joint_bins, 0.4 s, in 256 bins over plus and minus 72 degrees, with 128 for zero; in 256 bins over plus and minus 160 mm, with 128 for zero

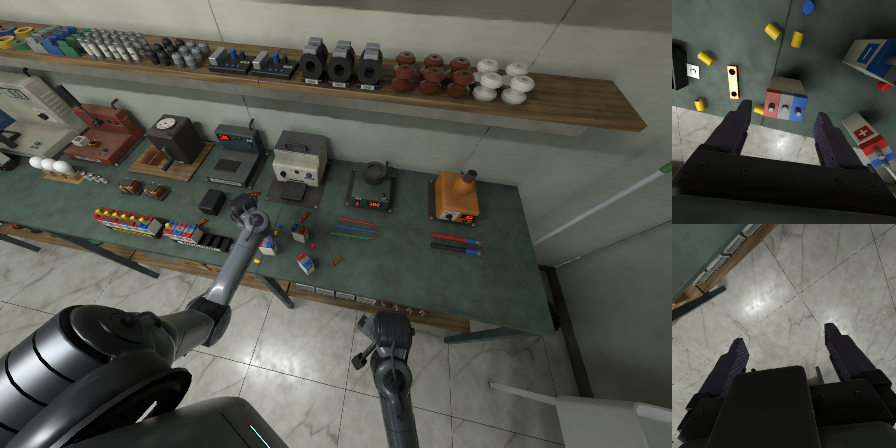R joints 0 6 -44 114 13 -111 32, 321 -24 1067, 0 0 -100, 0 -100 0, 94. L joints 1 14 20 91 60 -105 131, 357 513 1011, 0 0 -100, 51 -86 0, 74. Torso joints 676. Base. Camera 213 41 1794, 40 31 -86, 60 -80 0

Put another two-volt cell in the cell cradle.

128 128 128 128 128 128 128 255 129 125 130 125 128 132 126 200 128 128 128 128
